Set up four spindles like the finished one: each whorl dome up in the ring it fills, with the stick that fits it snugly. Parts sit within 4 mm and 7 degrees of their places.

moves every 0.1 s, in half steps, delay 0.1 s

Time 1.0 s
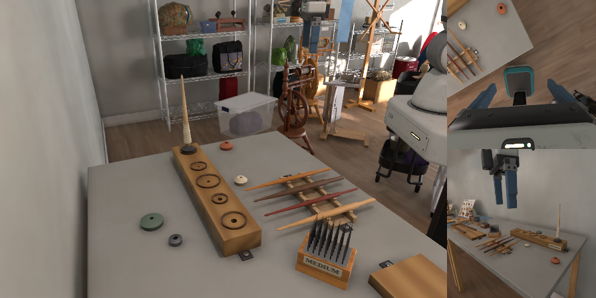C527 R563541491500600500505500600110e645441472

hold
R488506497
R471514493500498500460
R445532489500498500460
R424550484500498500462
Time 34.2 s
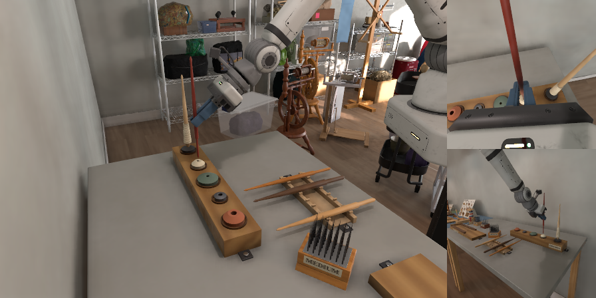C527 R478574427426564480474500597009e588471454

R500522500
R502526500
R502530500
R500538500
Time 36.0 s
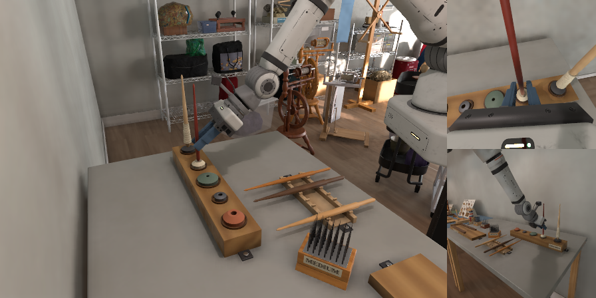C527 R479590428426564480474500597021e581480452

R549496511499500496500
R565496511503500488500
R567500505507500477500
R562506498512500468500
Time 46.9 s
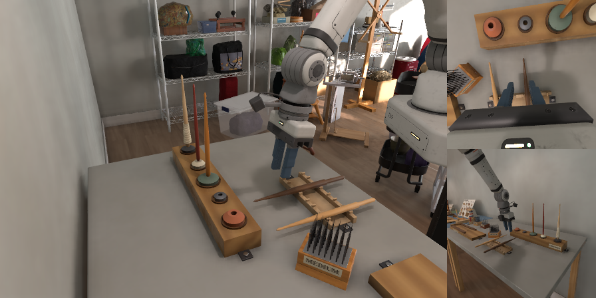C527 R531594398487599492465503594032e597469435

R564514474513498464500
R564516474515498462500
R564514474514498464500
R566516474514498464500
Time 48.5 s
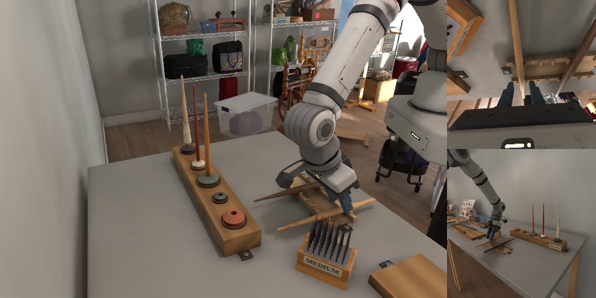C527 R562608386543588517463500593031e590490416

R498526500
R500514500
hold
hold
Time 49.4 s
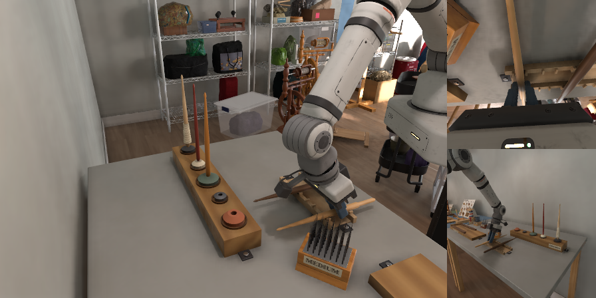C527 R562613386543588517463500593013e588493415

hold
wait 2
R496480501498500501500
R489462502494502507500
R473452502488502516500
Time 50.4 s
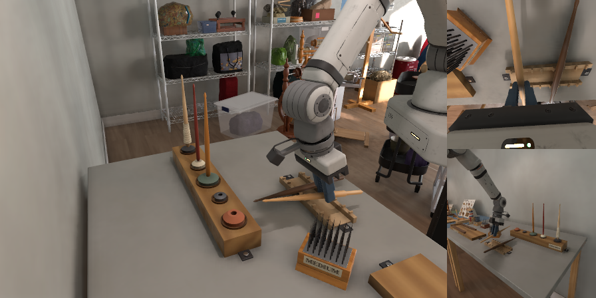C527 R552602386526596505464504593012e592482422

R442466503482502535500
R442466503482502535500
R440468502482502535500
R440468502484502535500
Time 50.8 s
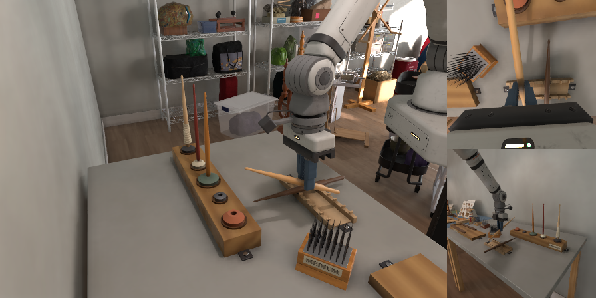C527 R540594387502600492464508593012e596474428

R442468503485500538500
R441468505485500538500
R441468505485502538500
R441470505486502536500
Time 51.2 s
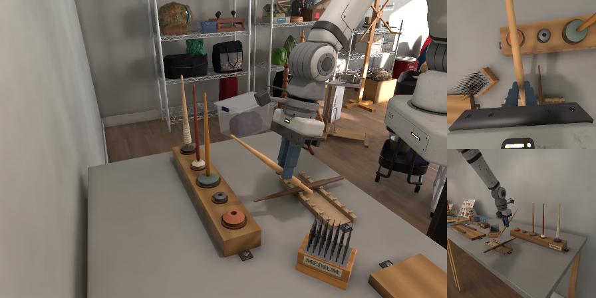C527 R527588387476595481462509592012e599468433

R442468503487500536500
R441468505487500538500
R441470505487502538500
R441470505487502538500
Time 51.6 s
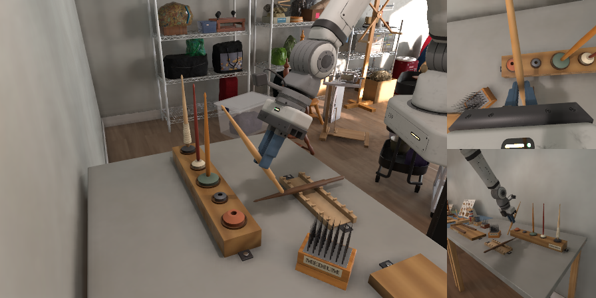C527 R515582388453584473460508591012e600466436

R443472505489500537500
R443474507489502537500
R443476507489502538500
R447480506489502537500
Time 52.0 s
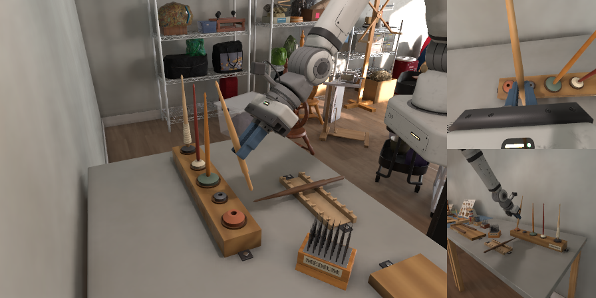C527 R503576389433566467460505591012e599467438

R454486506492500533500
R464498506494500525500
R476508505496502518500
R489508502498502510500
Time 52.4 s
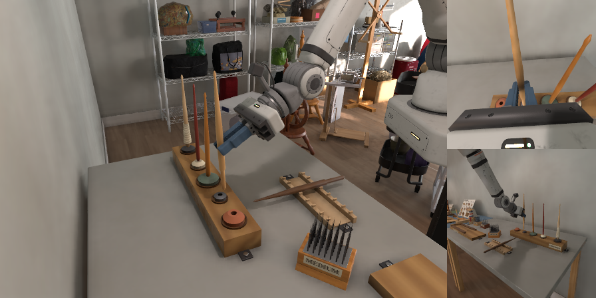C527 R494574390421549464459501591012e594471437

R498502500
hold
hold
hold
R502508500
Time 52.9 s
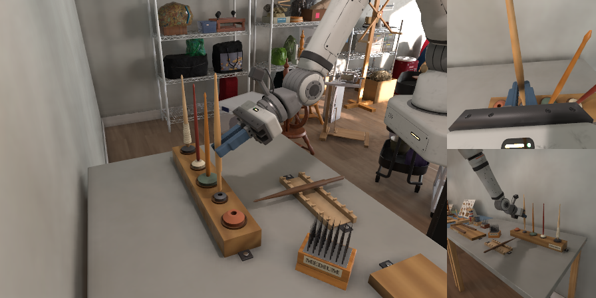C527 R493575390419546464460500592012e592473436

R502516500
R500522500
R499520498
R498522500
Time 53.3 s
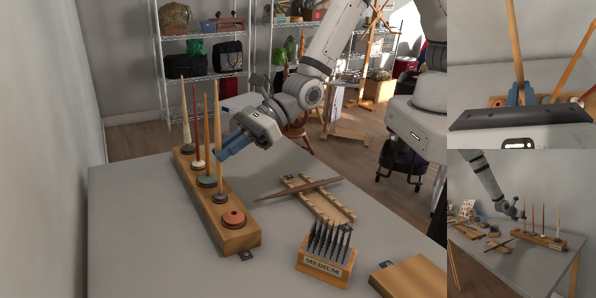C527 R494578390419547464460500592012e591475436

R500528500
R500536500
R500540500
R500536500
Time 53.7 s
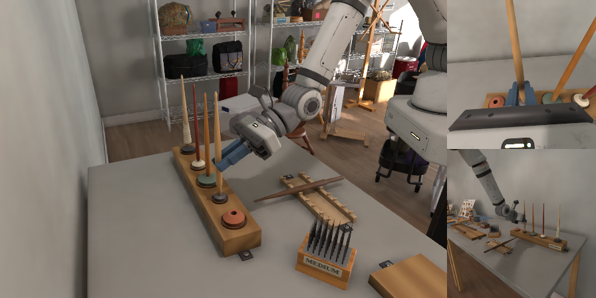C527 R493585390419546464460500592012e588478434

R500526500
R500512500
hold
hold
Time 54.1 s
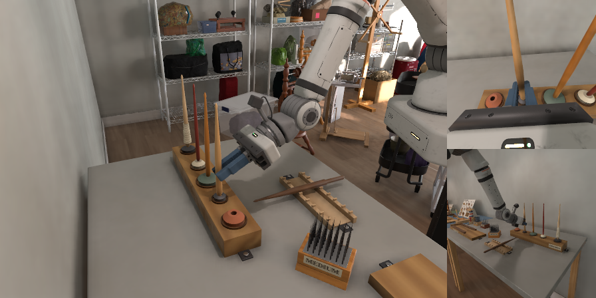C527 R493589390419546464460500592012e585482433

R502500500500500500513
hold
R500500500
hold
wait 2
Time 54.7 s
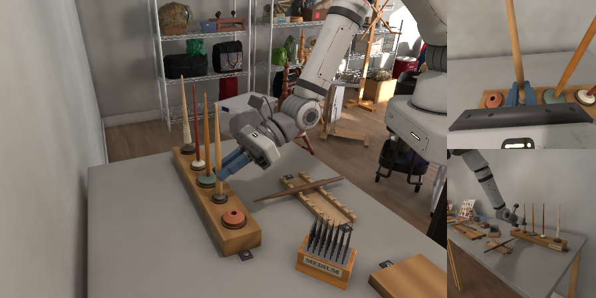C527 R493589390419546464460500592013e585482433

hold
hold
hold
hold
R524498510500500498507
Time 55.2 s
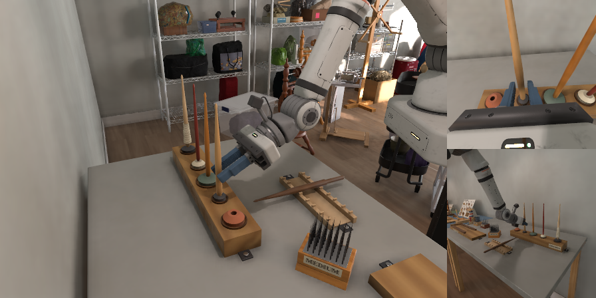C527 R493589390419546464460500592025e585482433

R547496519503500497500
R558496524505498487500
R557502521510498476500
R549508520512500468500
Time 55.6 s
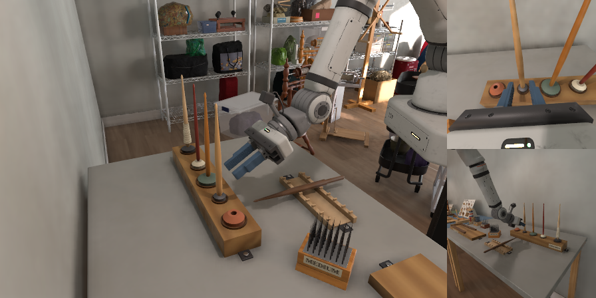C527 R502589394422552465459501591032e589478435

R546508515513500464500
R542510512513500460500
R540510512515500460500
R538512511515500460500
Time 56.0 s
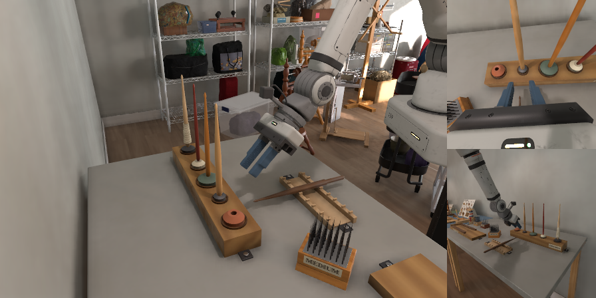C527 R512591397439574471460503591032e594471437

R538510511515500460500
R538510513515500460500
R540510513515500460500
R542512512515500460500
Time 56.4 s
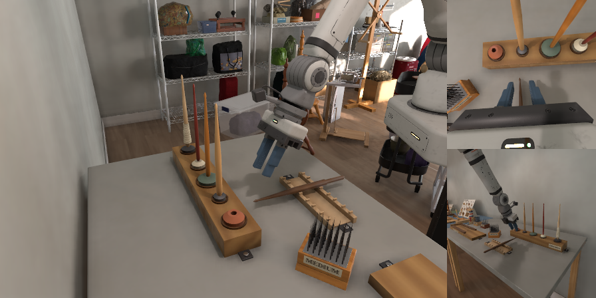C527 R520593400462590480460503592032e596468438

R540512512515500460500
R540510513515500462500
R540510513515500462500
R542510514515500460500
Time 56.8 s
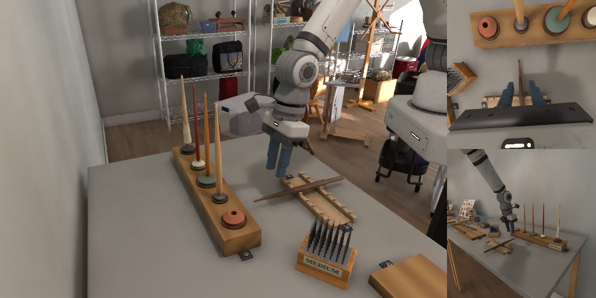C527 R528596402487599490461504592032e595470437

R542510512517500461500
R540508512517500463500
R540508513517500463500
R540508513517500461500
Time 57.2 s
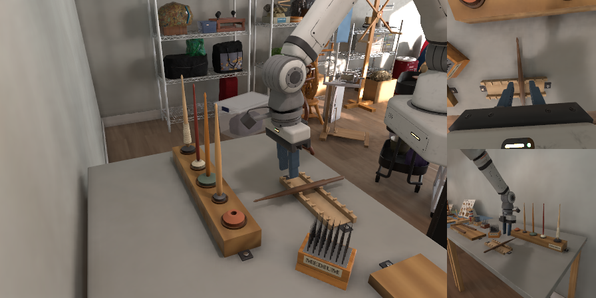C527 R537598405514599502463503593032e591475435

R540510513517500461500
R540510513517500463500
R540512513517500463500
R538514513517498463500
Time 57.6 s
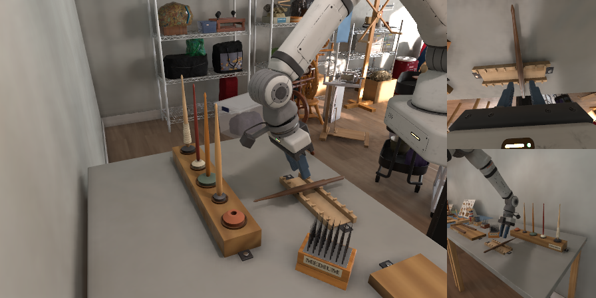C527 R545600408540591514463502593032e585484432

R537520511516498467500
R527526508512500476500
R517528506508500483500
R507520504
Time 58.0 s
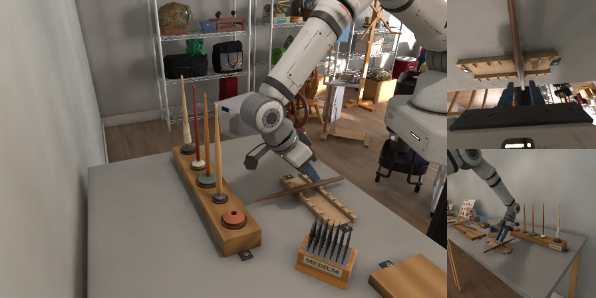C527 R551604410558579523463500593032e580494429

R504508501
hold
hold
hold
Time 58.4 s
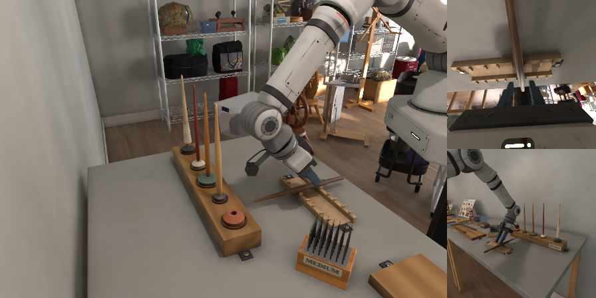C527 R552606410559577524463500593032e578497428

R500514500500500500493
R500530500
R500534500
R500526500
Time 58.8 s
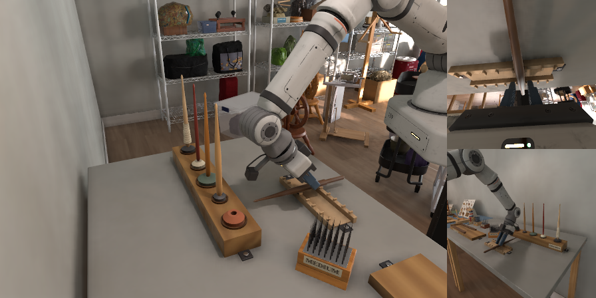C527 R552610410559577524463500593025e577499427

hold
R500504500
hold
R500500500500500500475
hold
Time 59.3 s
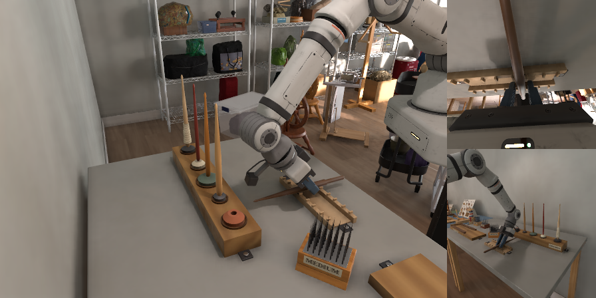C527 R552612410559577524463500593025e576501427

hold
hold
hold
hold
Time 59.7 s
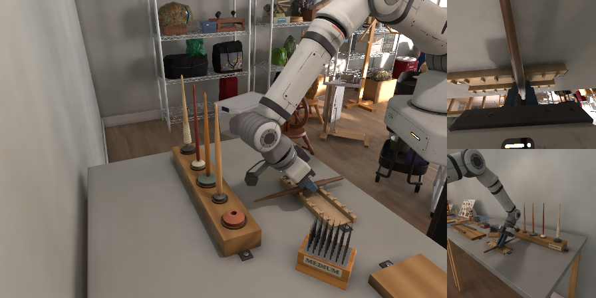C527 R552612410559577524463500593014e576501427

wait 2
R499480498498500501500
R494462492492502506500
R485454484485504513500
R480460479477504519500
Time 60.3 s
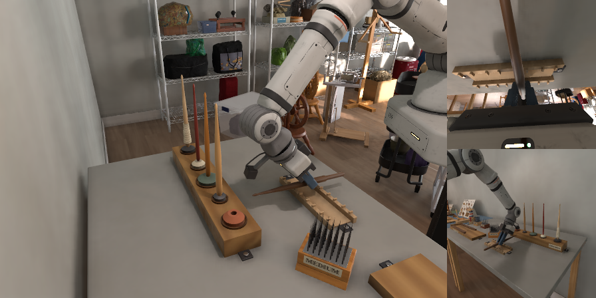C527 R551608409557579520464503593014e578498428

R471466473472504524500
R470468470471504528500
R466468469471504528500
R464468469472504531500
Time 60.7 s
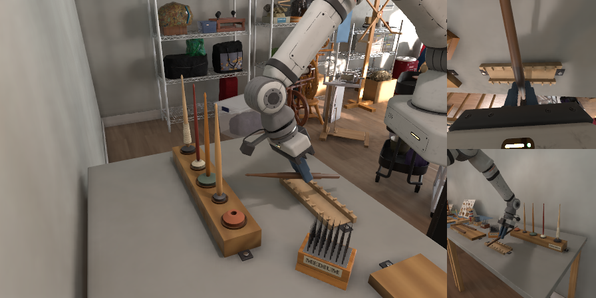C527 R545601403543590502465514592014e583487432

R462468469474504531500
R461466466476502533500
R457466465476502533500
R457466465477504536500
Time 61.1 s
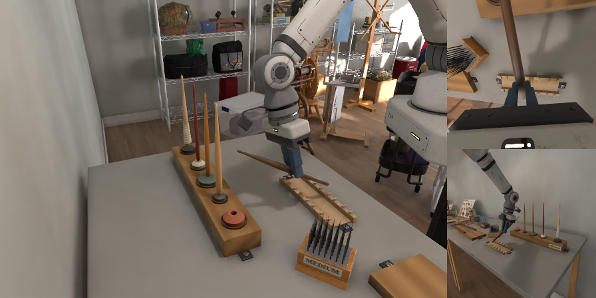C527 R537594396521596485462523590014e588477436

R454468467481504537500
R452466466483504537500
R453466464483504537500
R450464466485504538500
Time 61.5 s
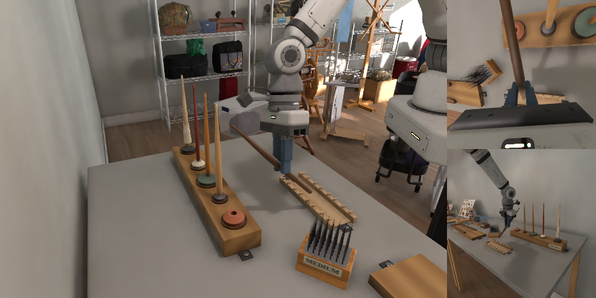C527 R527587389496596471458525588014e594471438

R452466466489504538500
R450466466490506541500
R450466466490506541500
R450464466492506541500
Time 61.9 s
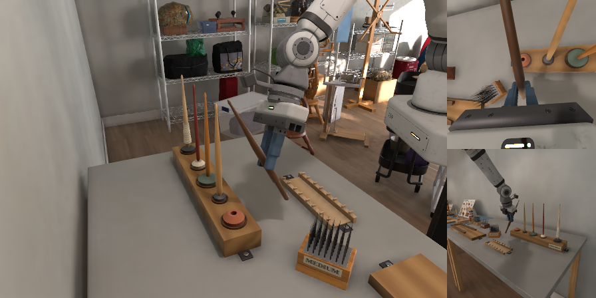C527 R517580382469588464455520587014e598468437

R450466468497508540500
R450470468499510539500
R452476468499510539500
R457482472502510535500
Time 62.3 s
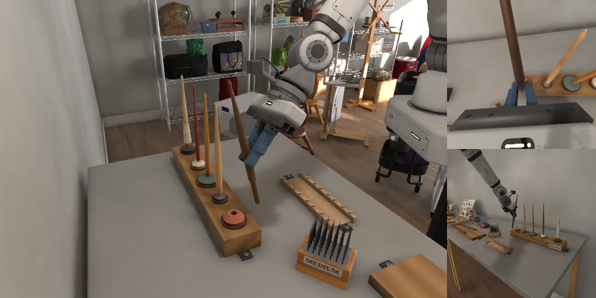C527 R507574376444575464456509589014e600467434

R468496478504508528500
R480508487504506517500
R489508493502504509500
hold
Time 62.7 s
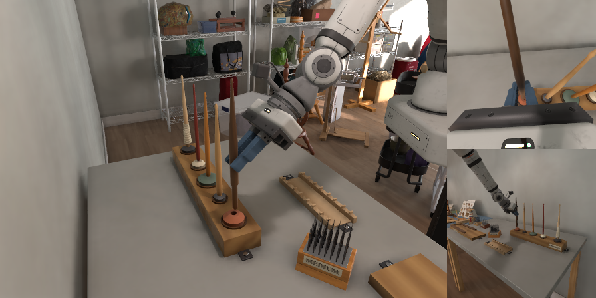C527 R501573372430564469460500591014e599471429

hold
hold
hold
R500508500
R500518500
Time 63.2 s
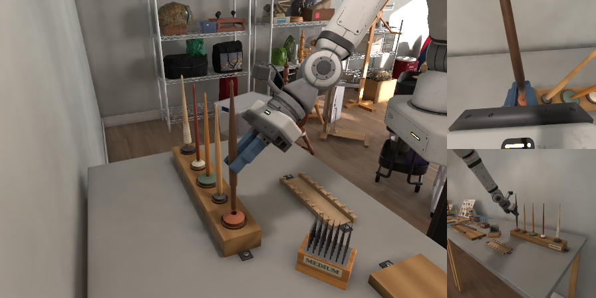C527 R501574372430564470460500592014e598471428

R500524500
R500524500
R502528500
R502532500
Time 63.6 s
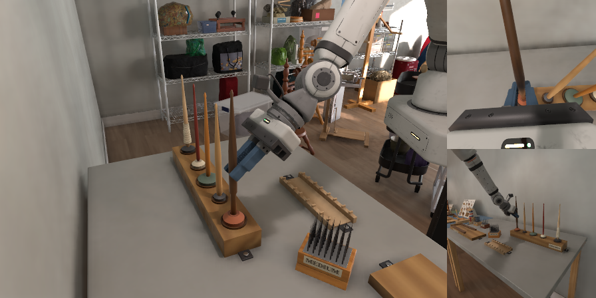C527 R501578372430564470460500592014e597474427

R502538500
R500542500
R500540500
R500530500
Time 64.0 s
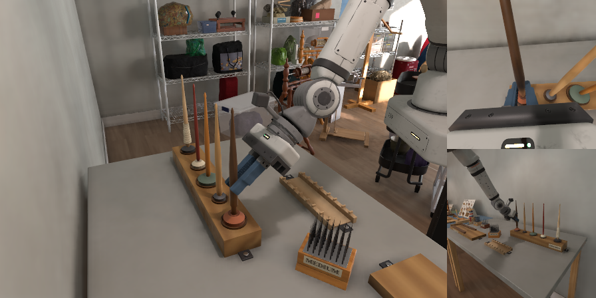C527 R501587372430564470460500592014e594478425

R502516500
hold
hold
hold
R500500500500498500513
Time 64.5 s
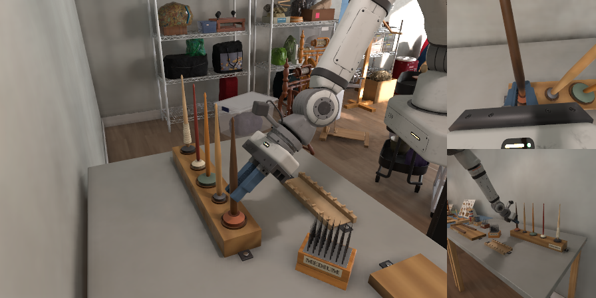C527 R501589372429564470460500592014e592480424

hold
hold
hold
hold
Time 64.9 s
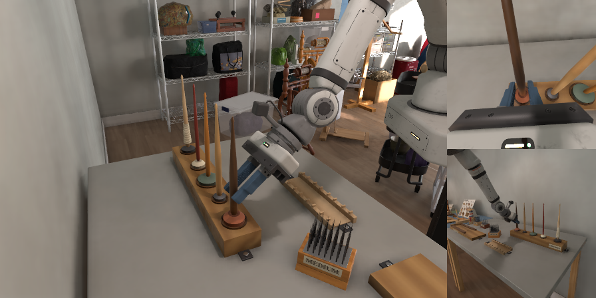C527 R501590372430564469459500591027e592480424

hold
R520498511502500500523
R543492520
R565476528503500503500
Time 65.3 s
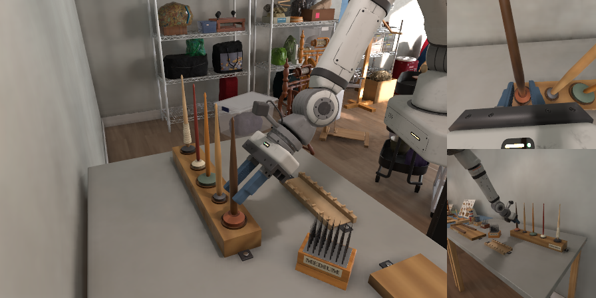C527 R502590372430564469459499591036e593480424

R577460532504500501500
R580452535504498501500
R574450534504498501500
R558462526
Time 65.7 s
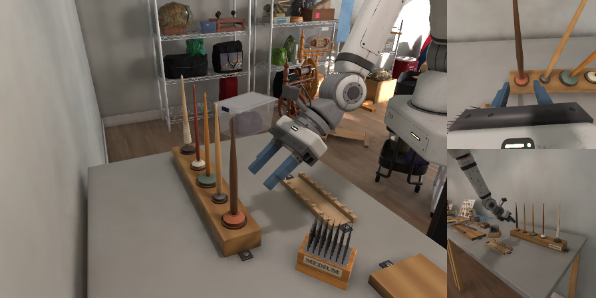C527 R517583379429564470459497591050e602468428

R541476518502498500500
R521490509
hold
hold
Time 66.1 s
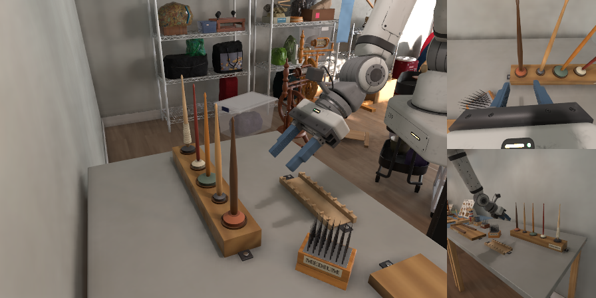C527 R526577383429564470458495590050e609462432

hold
hold
hold
hold
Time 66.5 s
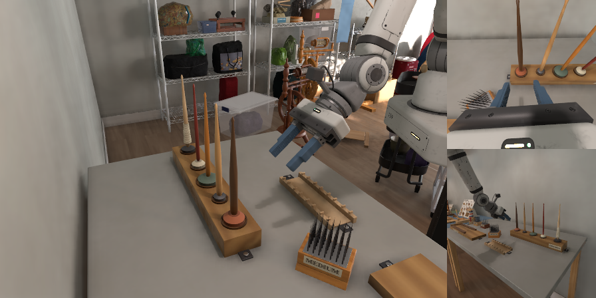C527 R526577383429564470458495590050e609462432

hold
hold
hold
hold
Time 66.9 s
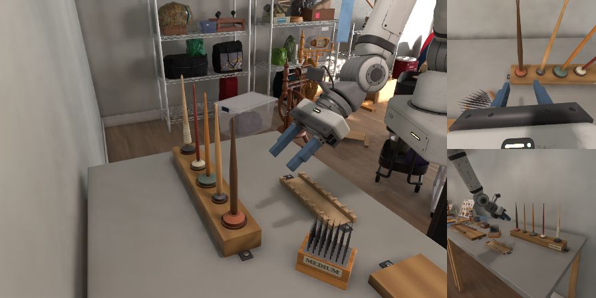C527 R526577383429564470458495590050e609462432

done
